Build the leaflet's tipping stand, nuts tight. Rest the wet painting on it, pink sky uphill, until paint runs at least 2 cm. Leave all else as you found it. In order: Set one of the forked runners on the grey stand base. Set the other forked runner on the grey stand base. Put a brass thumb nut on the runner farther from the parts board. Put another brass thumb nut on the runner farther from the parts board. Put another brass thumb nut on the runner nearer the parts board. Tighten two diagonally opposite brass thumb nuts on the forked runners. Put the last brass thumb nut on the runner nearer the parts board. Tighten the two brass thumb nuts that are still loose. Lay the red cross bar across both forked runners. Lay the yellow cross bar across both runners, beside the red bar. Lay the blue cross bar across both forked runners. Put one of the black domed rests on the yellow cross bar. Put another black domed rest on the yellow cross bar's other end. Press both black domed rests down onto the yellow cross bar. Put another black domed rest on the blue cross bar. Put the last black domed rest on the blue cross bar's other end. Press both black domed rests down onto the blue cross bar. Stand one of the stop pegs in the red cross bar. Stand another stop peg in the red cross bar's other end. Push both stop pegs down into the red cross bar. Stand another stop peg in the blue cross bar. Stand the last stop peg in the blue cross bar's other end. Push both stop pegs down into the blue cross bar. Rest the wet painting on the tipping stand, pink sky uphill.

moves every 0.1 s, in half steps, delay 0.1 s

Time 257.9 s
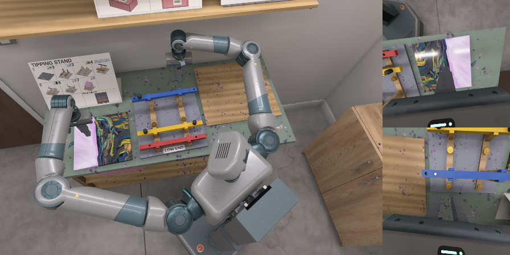C562 R490762465499600500400499491032e572711460 L379764378500600500402500479000e390702293

R624524565498508499500e606524506
R623524567500508497500e604520499
R623524567501508498500
R623524567501508498500
R623526567500508500500
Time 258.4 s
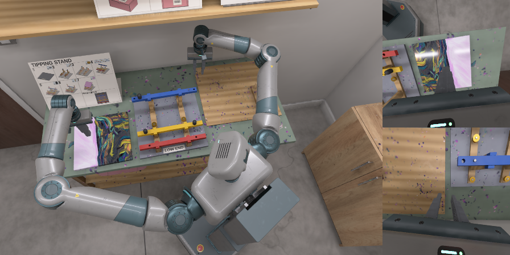C562 R517767480500600500400500496032e596716461 L379764378500600500402500478000e390702293

R623526567500508500500
R623526567501508498500
R621526566501508498500
R621526566501508498500e567520481
R621528566e564516479
